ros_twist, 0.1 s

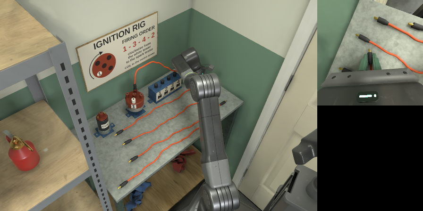R 400 -508 19, -43 -10 -90, -23 97 0, 13. Camera 3 534 1099, 37 -56 -74, -83 -56 1

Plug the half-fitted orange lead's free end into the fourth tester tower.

twist: {linear: {x: 0.019, y: 0.011, z: 0.108}, angular: {x: 0.02, y: -0.43, z: -0.12}}
gripper: {position: 0.001}
